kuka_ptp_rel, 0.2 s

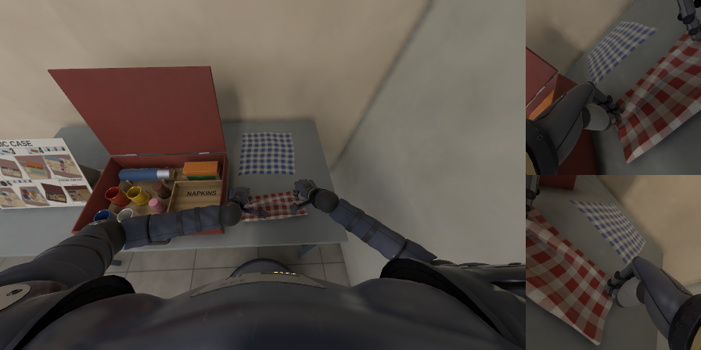R joints 3 38 -41 107 6 -48 39, 442 -175 21, 7 2 -100, 96 26 7, 0, tips 16 44 122, 24 47 125, 6 49 125, -10 43 56, -22 42 51. L joints 33 31 -86 105 -6 -67 82, 422 53 21, 7 -2 -100, -99 15 -7, 0, tips 16 -42 124, 25 -50 126, 6 -46 125, -10 -43 56, -22 -42 51. Torso joints 830. Base. Head -3 58. Camera 119 -4 727, 53 -3 -85, -5 -100 0

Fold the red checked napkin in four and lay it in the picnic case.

R: PTP_REL {A1 0.33, A2 0.04, A3 -0.21, A4 -0.37, A5 0.98, A6 -0.16, A7 -0.34}
L: PTP_REL {A1 0.26, A2 -0.17, A3 0.10, A4 -0.26, A5 1.22, A6 -0.11, A7 -0.64}
